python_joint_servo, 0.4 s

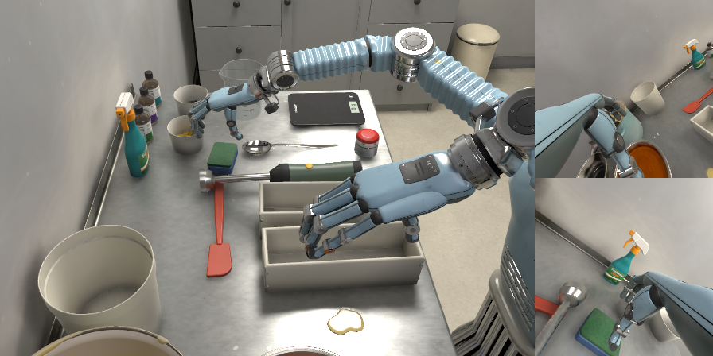R joints 91 81 -91 68 89 -35 24, 704 -462 102, 0 0 -100, 98 -17 0, 85, tips 16 38 127, 25 139 127, 6 140 127, -11 140 122, -28 143 107. L joints 122 78 -57 117 90 -97 68, 471 131 372, 0 0 -100, -100 0 0, 108, tips 16 -23 126, 25 -155 127, 6 -155 127, -11 -156 122, -28 -156 103. Torso joints 328. Camera 604 568 870, -2 -74 -67, -100 3 -1
right.servo_j([1.593, 1.416, -1.591, 1.185, 1.559, -0.617, 0.422])
right.gripper.move(0.085)
right.move_thumb(0.016, 0.038, 0.127)
right.move_index(0.025, 0.139, 0.127)
right.move_middle(0.006, 0.140, 0.127)
right.move_ring(-0.011, 0.140, 0.122)
right.move_little(-0.028, 0.143, 0.107)
left.servo_j([2.133, 1.357, -1.002, 2.039, 1.565, -1.694, 1.179])
left.gripper.move(0.108)
left.move_thumb(0.016, -0.023, 0.126)
left.move_index(0.025, -0.155, 0.127)
left.move_middle(0.006, -0.155, 0.127)
left.move_ring(-0.011, -0.156, 0.122)
left.move_little(-0.028, -0.156, 0.103)
torso.move(0.328)

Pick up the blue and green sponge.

right.servo_j([1.509, 1.391, -1.604, 1.197, 1.490, -0.524, 0.501])
right.gripper.move(0.074)
right.move_thumb(0.016, 0.045, 0.127)
right.move_index(0.025, 0.134, 0.127)
right.move_middle(0.006, 0.134, 0.127)
right.move_ring(-0.011, 0.134, 0.122)
right.move_little(-0.028, 0.138, 0.106)
left.servo_j([2.133, 1.357, -1.002, 2.040, 1.566, -1.695, 1.179])
